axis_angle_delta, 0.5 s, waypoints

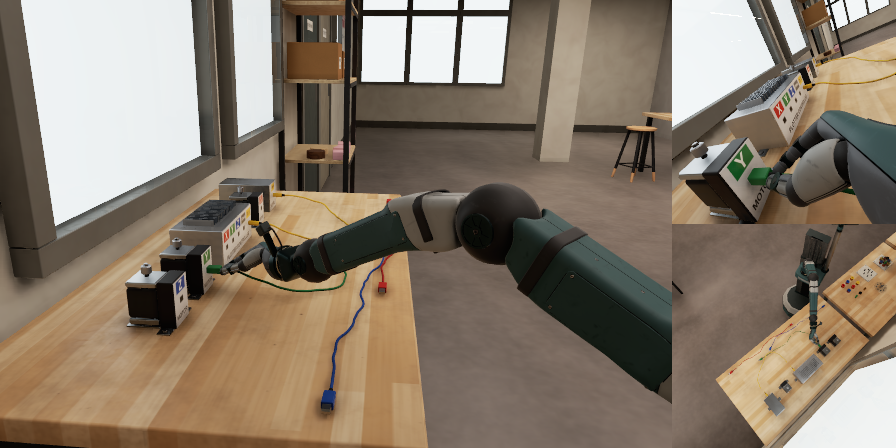R 785 454 47, 32 85 -41, 94 -35 0, 0, tips 16 39 123, 16 55 124, 7 45 63. Base. Camera -210 484 439, 93 -23 -29, -24 -97 1

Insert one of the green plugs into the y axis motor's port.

position: -0.3 0.7 -0.2; rotation: 0.03 0.01 1.00 0.5; thumb: 0.2 1.9 -0.8; index: 0.4 -2.0 -0.8; middle: 0.0 0.0 -0.1
base: 0.0 0.0 0.2
